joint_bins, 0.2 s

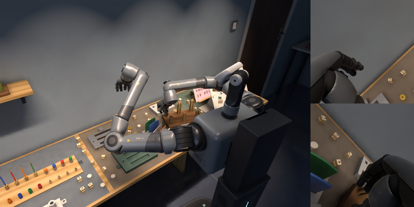R joints 82 34 -71 98 -131 94 -109, 524 32 138, 0 -24 -97, 100 3 0, 33, tips 17 22 123, 26 72 125, 6 72 125, -13 40 67. L joints 44 64 -11 120 62 -101 44, 565 270 335, 0 0 -100, -100 0 0, 96, tips 17 13 122, 29 -106 123, 6 -107 125, -18 -107 121. Torso joints 577. Base. Camera -445 654 1012, 71 -41 -57, -48 -88 2

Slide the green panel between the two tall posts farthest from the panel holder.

125 128 135 125 133 104 115 88 128 128 128 128 128 128 128 128 128 128 128 128 128 128 128 127 128 128 128 255 128 128 128 128 128 128 128 128 128 128 128 128 128 128 128 128
